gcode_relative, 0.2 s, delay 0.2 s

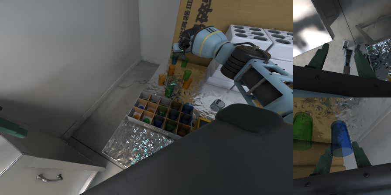R 745 -537 90, 52 -14 -84, 28 96 1, 43. L 420 257 221, -1 1 -100, 2 -100 -1, 57. Base. Head -26 52. Camera 203 -33 476, 56 -27 -79, -43 -90 0

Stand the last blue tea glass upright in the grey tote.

T1 G91 G1 X-17.0 Y26.3 Z29.6 A-0.1 B-0.1 C1.5 S32.7
